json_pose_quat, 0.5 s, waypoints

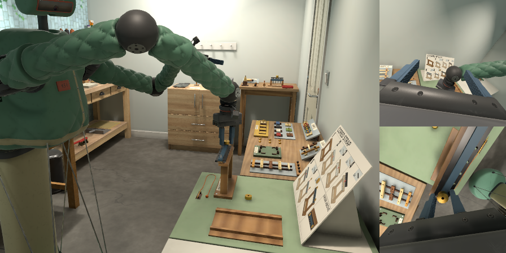R 812 74 167, 0 0 -100, -77 -64 1, 34. L 719 243 477, 87 -49 -7, -47 -87 16, 110. Base. Camera 961 -1217 597, -22 94 -27, 97 23 1
{"right": {"position": [0.812, 0.074, 0.167], "rotation": [0.002, 0.906, -0.423, -0.001], "gripper": 0.034}, "left": {"position": [0.719, 0.243, 0.477], "rotation": [0.223, 0.721, -0.129, 0.644], "gripper": 0.110}, "base": [0.000, 0.000, 0.000]}

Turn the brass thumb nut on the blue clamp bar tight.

{"right": {"position": [0.812, 0.075, 0.167], "rotation": [0.004, 0.993, 0.116, -0.001]}, "left": {"position": [0.719, 0.244, 0.477], "rotation": [0.223, 0.720, -0.130, 0.644]}}
